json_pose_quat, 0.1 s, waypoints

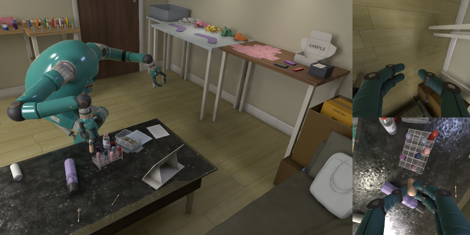R 344 -464 592, 4 0 -100, 94 -33 4, 8, tips 0 -14 145, 12 12 147, -12 10 146. L 560 414 575, 47 19 -86, 67 56 48, 27, tips 0 23 145, 12 -21 146, -12 -21 146. Base. Camera 895 -1522 1438, -9 85 -51, 99 14 6
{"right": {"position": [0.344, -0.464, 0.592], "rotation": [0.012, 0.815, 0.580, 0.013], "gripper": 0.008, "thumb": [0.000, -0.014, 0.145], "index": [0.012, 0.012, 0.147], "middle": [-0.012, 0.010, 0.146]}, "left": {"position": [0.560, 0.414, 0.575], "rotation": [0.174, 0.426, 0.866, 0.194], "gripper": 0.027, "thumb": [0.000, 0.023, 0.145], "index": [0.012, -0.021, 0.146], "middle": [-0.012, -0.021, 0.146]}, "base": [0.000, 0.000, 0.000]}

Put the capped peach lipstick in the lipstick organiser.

{"right": {"position": [0.397, -0.439, 0.565], "rotation": [0.027, 0.889, 0.456, 0.027], "gripper": 0.000, "thumb": [0.000, -0.004, 0.141], "index": [0.012, 0.003, 0.143], "middle": [-0.012, 0.004, 0.144]}, "left": {"rotation": [0.170, 0.429, 0.866, 0.194], "gripper": 0.028, "thumb": [0.000, 0.024, 0.145], "index": [0.012, -0.022, 0.146], "middle": [-0.012, -0.022, 0.146]}}
